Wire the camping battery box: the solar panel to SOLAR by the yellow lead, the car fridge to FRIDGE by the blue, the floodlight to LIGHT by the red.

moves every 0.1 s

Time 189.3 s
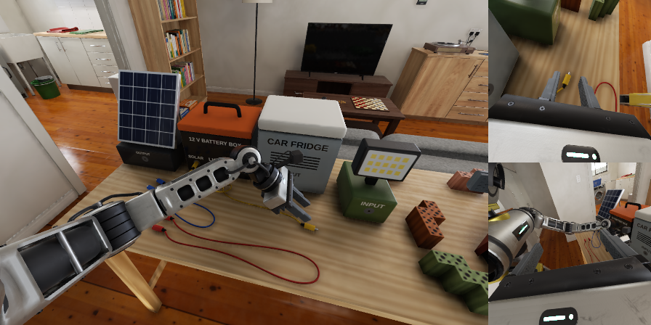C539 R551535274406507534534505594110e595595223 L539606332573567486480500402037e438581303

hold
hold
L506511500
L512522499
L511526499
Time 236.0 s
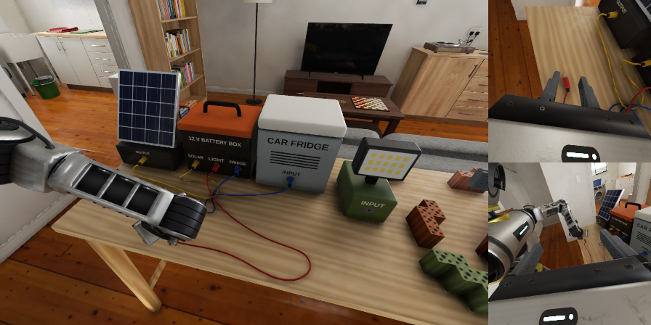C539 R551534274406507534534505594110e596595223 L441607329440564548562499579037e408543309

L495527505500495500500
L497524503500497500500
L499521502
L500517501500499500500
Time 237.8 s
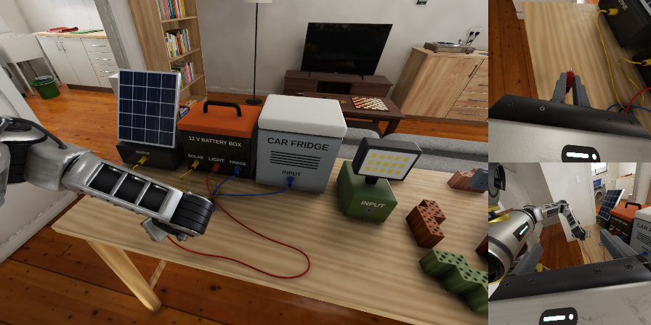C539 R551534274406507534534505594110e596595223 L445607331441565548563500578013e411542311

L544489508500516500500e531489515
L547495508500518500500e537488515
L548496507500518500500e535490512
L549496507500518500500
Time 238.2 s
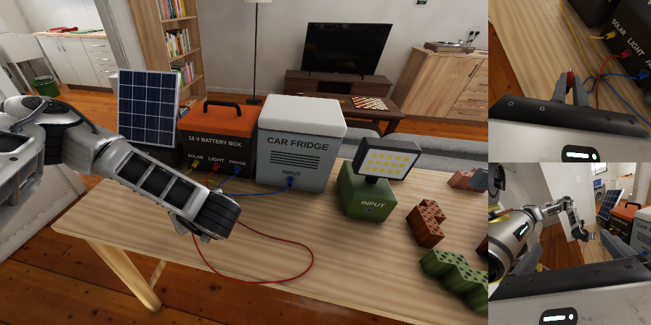C539 R551534274406507534534505594110e596595223 L464603335455564562581500559013e426538317

L550496507500519499500
L552497504500518499500
L554498502500517498500
L555499500500516497500e533499502
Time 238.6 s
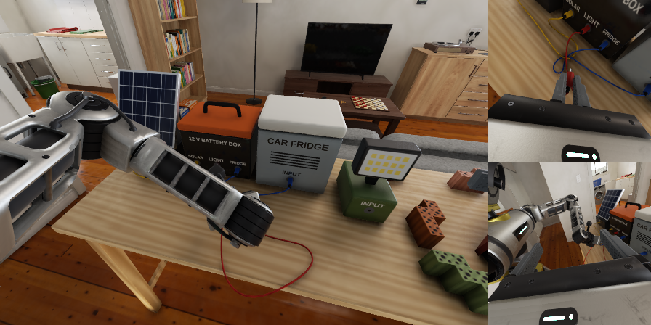C539 R551535274406507534534505594110e596595223 L487602337474565571594499535013e440538320

L555499499500515496500e531498501
L554500496500514496500e531501499
L554502494500513495500e532503497
L554503492500511494500
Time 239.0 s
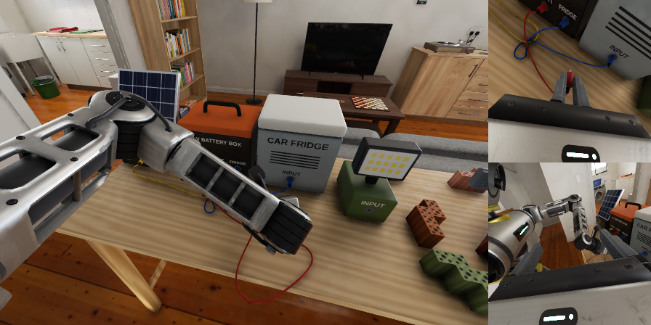C539 R551534274406507534534505594110e596595223 L512602335493566575599493515013e454538320

L553504491500510494500
L552504489501509494500
L552505488500508493500
L553505487500508493500e530508489
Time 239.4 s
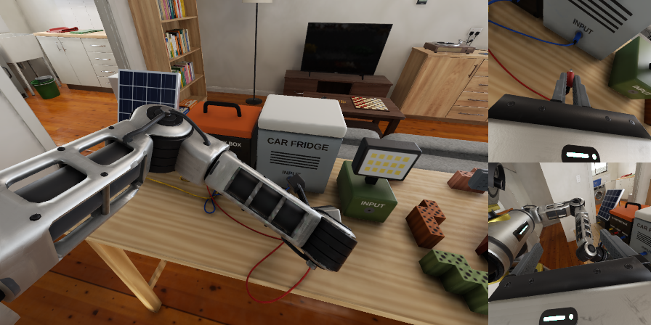C539 R551535274406507534534505594110e596595223 L535604331509565575599484502013e468542316

L552505487500508493500e531507487
L552505487500508493500e531507485
L552505488500507493500
L551505487500507493500
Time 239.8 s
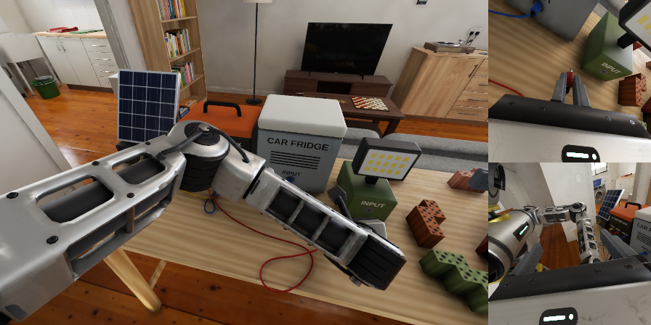C539 R551534274406507534534505594110e596595223 L558606326524563573596475491013e482546309

L550505488500507493500
L543506494500507494500
L534507502500505495500
L520509512500503497500
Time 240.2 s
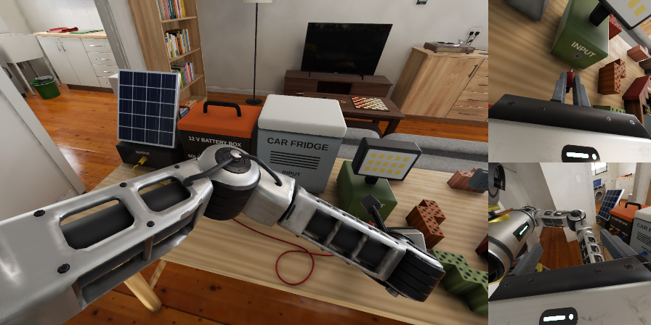C539 R551534274406507534534505594110e596595223 L577609323536561571592466482013e492551301

L509509518
L502505514
hold
hold
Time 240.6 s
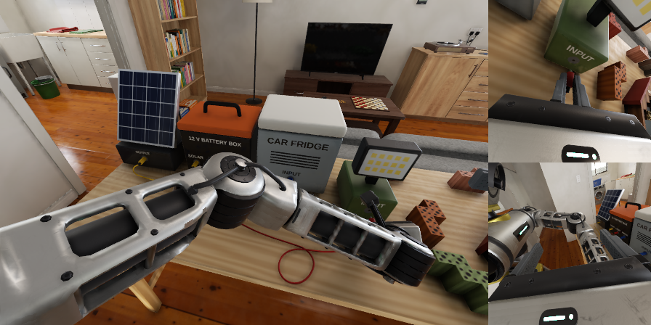C539 R551534274406507534534505594110e596595223 L580611328538561570592466481013e493552300

hold
hold
L500501501
L501501503
L502501505
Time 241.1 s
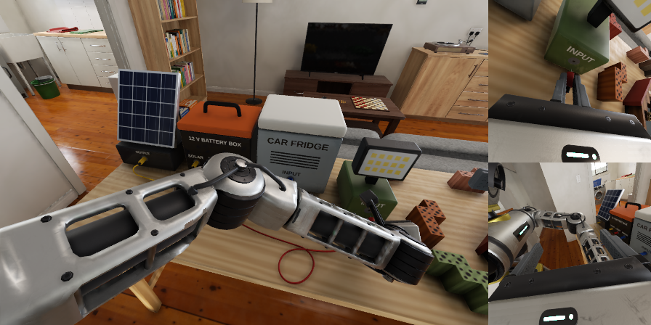C539 R551534274406507534534505594110e596595223 L580611329537560570592466481013e493552300

L502500505499501500500
L502500505
L502500505
L502500505
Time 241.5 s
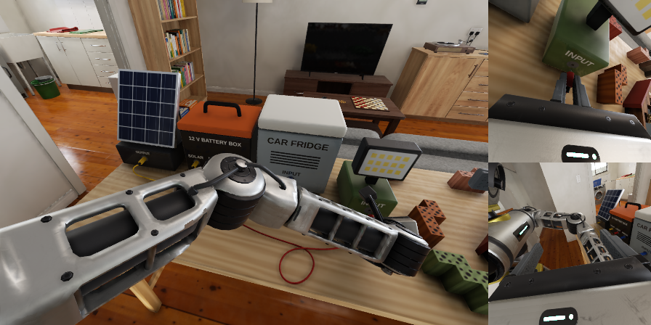C539 R551534274406507534534505594110e596595223 L581611331538561569592466480013e493552300

L501500505
L501500505
L501500505500500501500
L502500505
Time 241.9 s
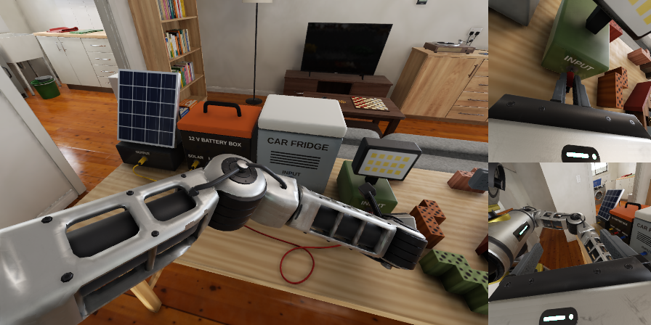C539 R551534274406507534534505594110e596595223 L582611333538561569592466480013e493552300

L502500505
L500501507
L501501508
L501501509
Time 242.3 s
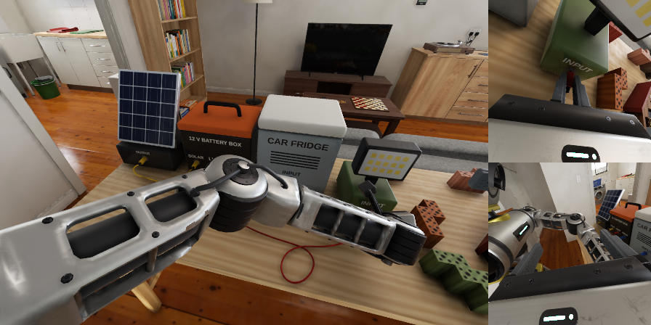C538 R551534274406507534534505594110e596595223 L582611335538562569592466480013e494553300

L501501510
L501501512
L502501513
L501501512
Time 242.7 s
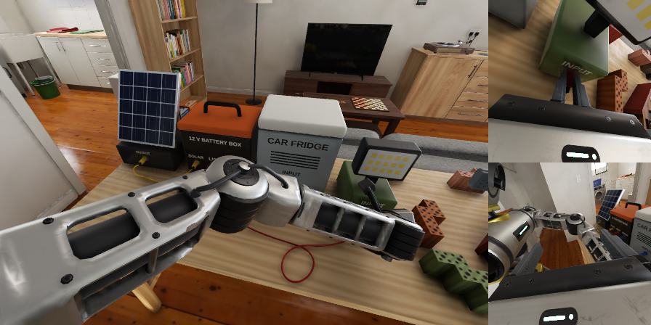C538 R551534274406507534534505594110e596595223 L583611336538562569592466480013e494553299

L500501501500500500500
hold
hold
hold
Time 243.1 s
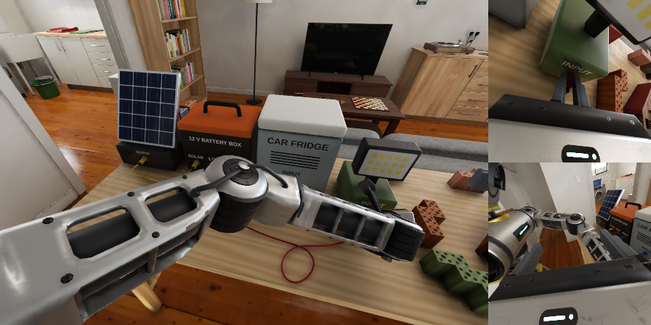C539 R551534274406507534534505594110e596595223 L582611336538562569592466480013e494553299

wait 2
L499500501501500500500
L499500500
L498500499500499500500
hold
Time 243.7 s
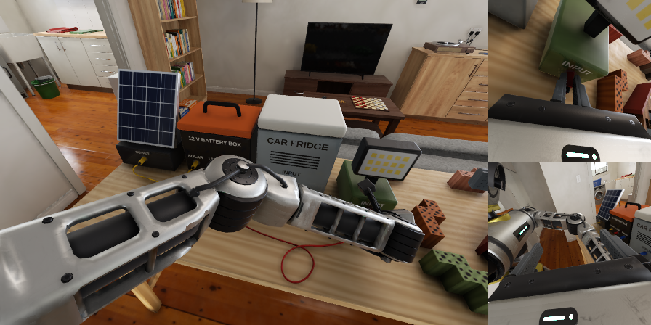C539 R551534274406507534534505594110e596595223 L582611336538562569592466480013e494553299

hold
L500500500500500500500
hold
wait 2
L499500500500500500517
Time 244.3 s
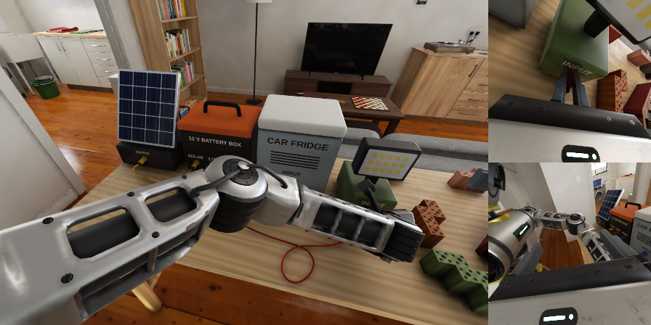C539 R551534274406507534534505594110e596595223 L582611336538561569592466480013e494553299

hold
L500499499500500500506
L496491495
L490481489
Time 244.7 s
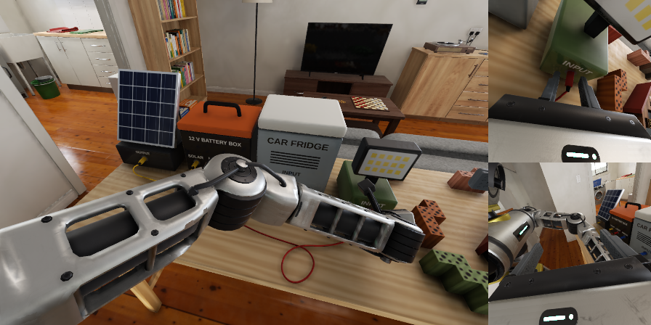C539 R551534274406507534534505594110e596595223 L581610335538562569592466480036e493552300

L481474483
L475472479501500502510
L466473483503500504500
L457476490504501506508
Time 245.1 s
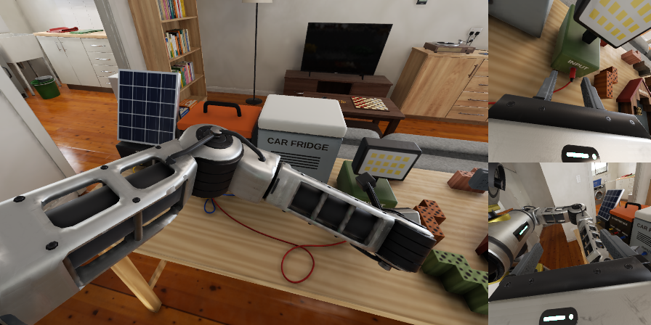C539 R551534274406507534534505594110e596595223 L571598327537561570593469479046e484544309

L453477494505502507500e470476519
L452478495505502507507e471473516
L452478495505502508500e470476512
L452478495505501508508e470478511
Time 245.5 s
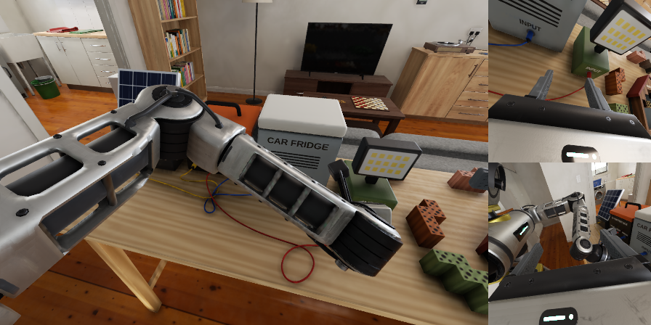C539 R551534274406507534534505594110e596595223 L550588324533559573594480473061e471533316

L452478495505501507500e471477508
L452478495506502507507
L453478495505502508500
L455479495505501507504
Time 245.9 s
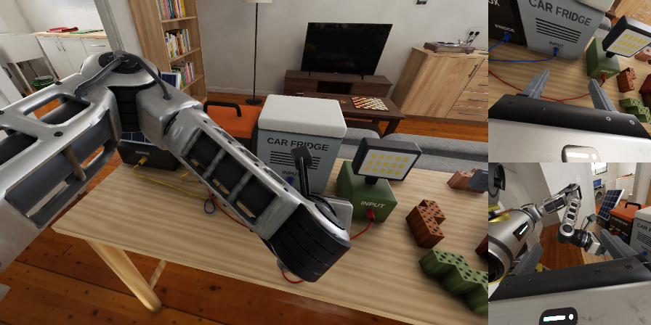C539 R551535274406507534534505594110e596595223 L529578321530556577595492469076e457524319

L463483496504501506500
L472488497503501505500
L484493499502500503500
L494497500
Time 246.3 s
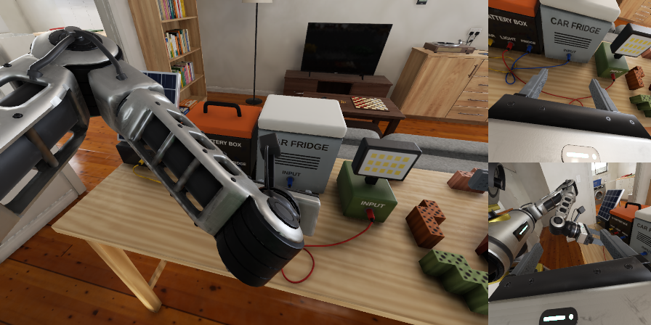C539 R551535274406507534534505594110e596595223 L517572320528554579595499468080e448519319

L499500500
Le501496499
hold
hold
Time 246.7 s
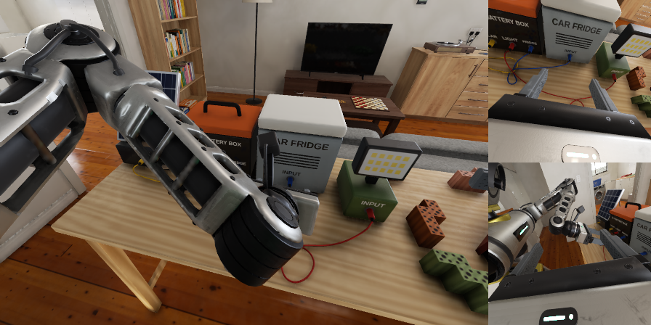C539 R551534274406507534534505594110e596595223 L517572320527554579595500468080e449517318

hold
hold
hold
hold
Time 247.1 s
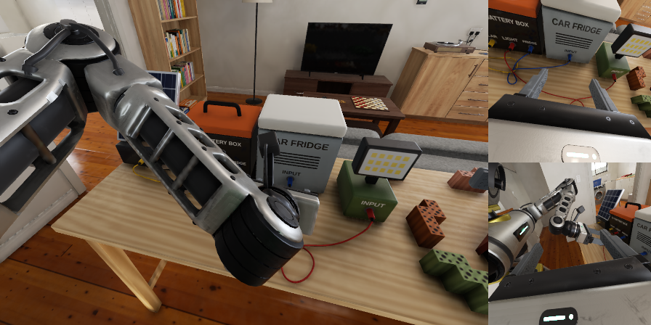C539 R551534274406507534534505594110e596595223 L517572320527554579595500468080e449517318

hold
hold
hold
hold
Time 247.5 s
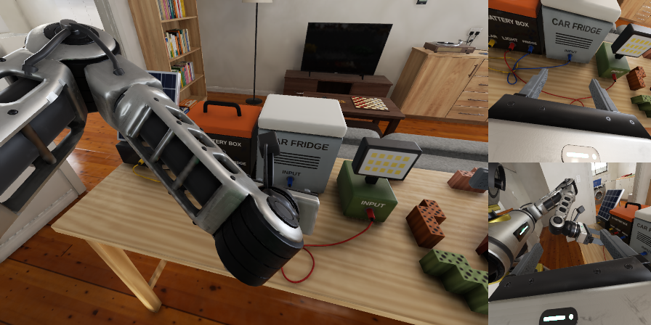C539 R551534274406507534534505594110e596595223 L517572320527554579595500468080e449517318

done
